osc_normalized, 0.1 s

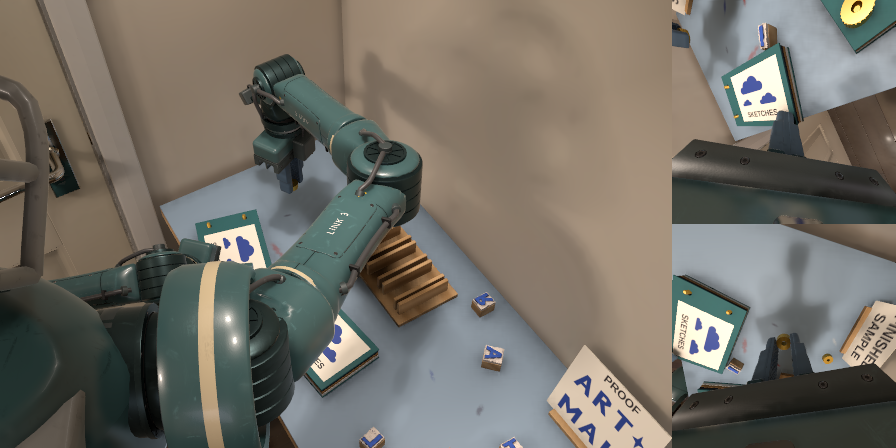R 579 -267 75, 0 0 -100, 80 -60 0, 18. L 410 -139 38, 56 -16 -82, -76 29 -58, 0. Base. Camera -301 -312 978, 65 -2 -76, -7 -100 -4

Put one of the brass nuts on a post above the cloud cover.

[-0.001, 0.045, 0.003, 0.012, -0.003, 0.293, 0.83, 0.000, 0.000, 0.000, 0.000, 0.000, 0.000, 1.00, 0.000, 0.000, 0.000]
